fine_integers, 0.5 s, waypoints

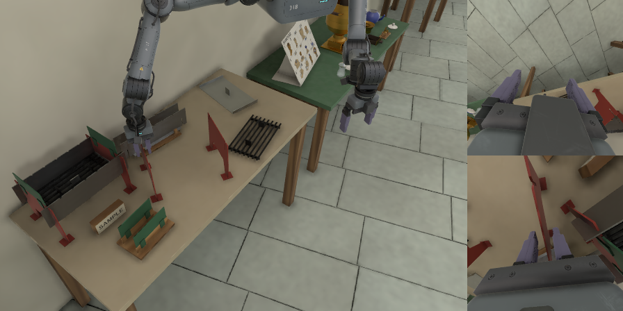R 221 -753 938, 0 0 -100, -1 -100 0, 32. L 533 -46 1071, 0 0 -100, 0 -100 0, 94. Base. Camera 1305 -846 1937, -65 28 -71, 40 92 -1
22082,-75329,93821,31404,-224,-55,3183,53273,-4615,107096,-31416,1,1,9400,0,0,0

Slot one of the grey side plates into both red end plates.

20249,-74560,102039,31324,-1777,-45,3183,53285,-4640,107107,-31416,1,1,9400,-5,7,-1
